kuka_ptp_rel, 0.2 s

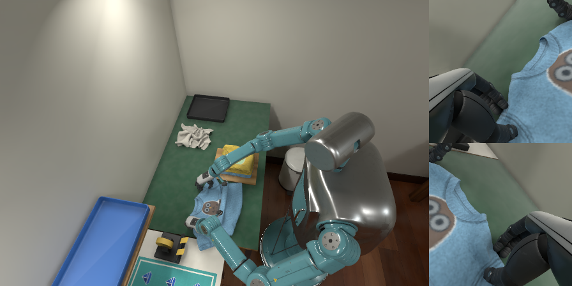R joints 55 18 -56 79 27 -65 34, 600 -83 17, -2 0 -100, 97 26 -2, 28, tips 15 25 124, 21 68 125, 4 68 126. L joints 54 26 -54 82 32 -62 30, 602 141 16, -1 0 -100, -96 26 1, 28, tips 15 -25 125, 21 -67 126, 4 -68 125. Torso joints 277. Base. Camera 379 505 1195, 15 -60 -78, -98 -18 -5

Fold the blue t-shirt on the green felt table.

R: PTP_REL {A1 -0.10, A2 -0.06, A3 -0.03, A4 -0.22, A5 -0.08, A6 0.24, A7 -0.03}
R: GRIP(28.2)
L: PTP_REL {A1 -0.07, A2 0.02, A3 -0.01, A4 -0.04, A5 -0.02, A6 0.10, A7 -0.02}
L: GRIP(28.3)
L: SET_index({index_x 0.9, index_y -0.2, index_z 0.6})
